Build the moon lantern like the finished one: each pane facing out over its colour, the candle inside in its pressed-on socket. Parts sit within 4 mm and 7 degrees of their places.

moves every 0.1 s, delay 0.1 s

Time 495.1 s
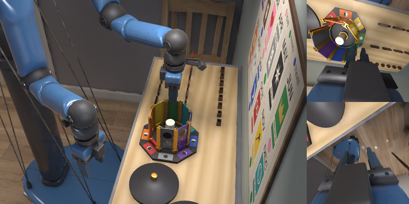C544 R460724410500600500449500414054e411685471 L523709475501600499516501599017e470666534

L502480542495478496500
L505494547495474497500
L509502548496471498500
L512505546497470499500
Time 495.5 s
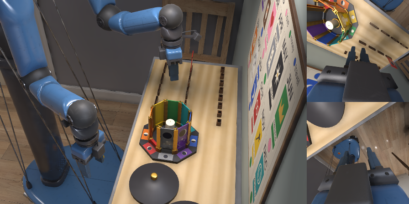C544 R460723410500600500449500414054e411685471 L525702493508599493482509598017e466673545

L514507545498470501500
L514508544499470502500
L515508544500470502500
L516509544500470503500
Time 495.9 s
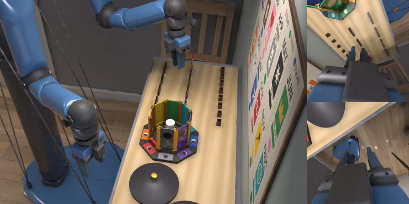C544 R460724410500600500449500414054e411685471 L531705513510599494440511579017e463677555

L516509543500470503500
L516510543501470504500
L518511544501472505500
L519511545501474505500
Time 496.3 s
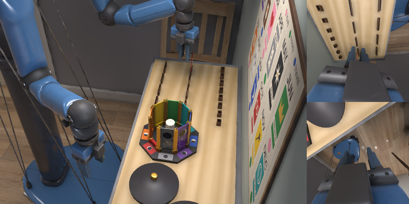C544 R460723410500600500449500414054e411685471 L538709532506600498411506544017e465678561

L519512546502480504500
L519513544502487503500
L513516531501494502500
L507518516
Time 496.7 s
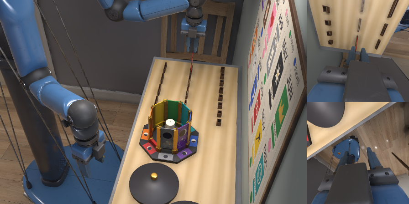C544 R460723410500600500449500414054e411685471 L547716553499600500402499519017e471676567

L502511506
L500503501
hold
hold
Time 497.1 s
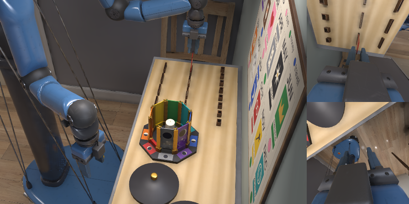C544 R460724410500600500449500414054e411685471 L548719554499600500402499519017e471676568

L500520499500500499500
L500539499
L500544499
L500539500
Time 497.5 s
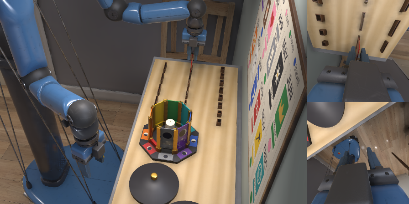C544 R460723410500600500449500414054e411685471 L548730554500600500402500519017e469677568

L499526500
L499512500500500500482
hold
L500500500
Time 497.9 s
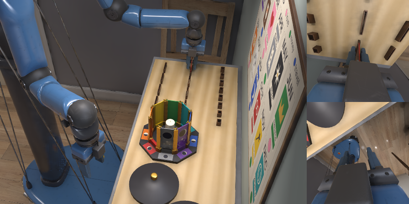C544 R460724410500600500449500414054e411685471 L547740554500600500402500519017e469677568

hold
hold
hold
L500496500
L500479499
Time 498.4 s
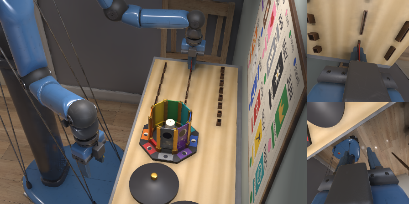C544 R460724410500600500449500414054e411685471 L547740554500600500402500519005e469677568

L500461497500499500500
L499449490499498500500
L498447480499496500500
L496458463499493500500
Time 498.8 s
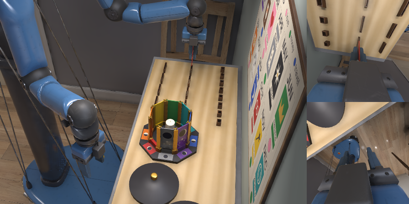C544 R460723411500600500449500414054e411685471 L547722551501600499401501517005e469677568

L493471448499490500500
L489480442499487500500
L485485441498486499500
L481488442498486499500
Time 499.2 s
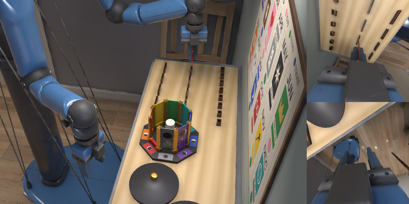C544 R460724410500600500449500414054e411685471 L544710528502600499400502500005e472675560

L478489443497485500500
L477490444497485500500
L476491444497486500500
L475493444498486500500
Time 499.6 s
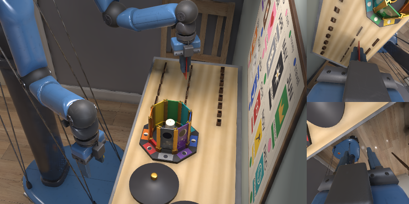C544 R460723410500600500449500414054e411685471 L532705500503600496403502475005e470672548

L474494444498485500500
L473494444497485500500
L473494445497486500500
L472494446497488500500
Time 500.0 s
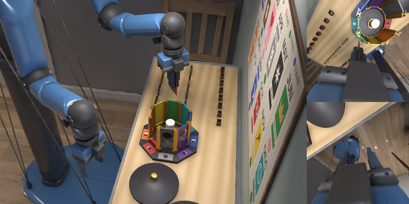C544 R460724410500600500449500414054e411685471 L522703478505600494410502457005e468670539

L472494446498490500500
L473496448498492500500
L477500454499495500500
L484507468499498500500
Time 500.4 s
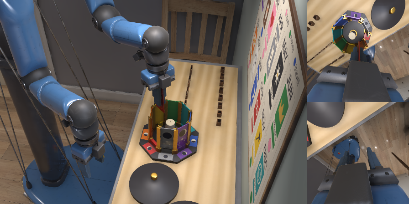C544 R460724410500600500449500414054e411685471 L509701453506600493417501444005e465662523

L491512483
L497510495
L500503500
hold
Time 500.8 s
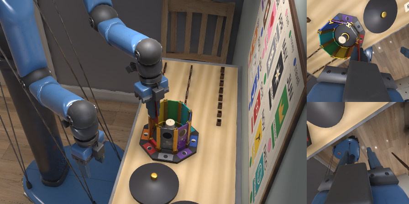C544 R460724410500600500449500414054e411685471 L506705448506600492417500444005e464661521

hold
hold
hold
L500501500
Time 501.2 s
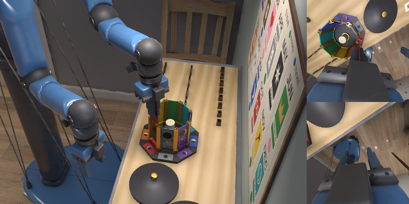C544 R460724410500600500449500414054e411685471 L506705448506599492417500444005e464661521

L500502499
L500503500
L499503501
L499505502
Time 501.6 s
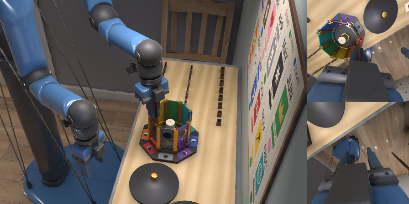C544 R460724410500600500449500414054e411685471 L506706448506599492417500444005e464661522

L499505501501500501500
L500505500
L501503499501500501500
hold
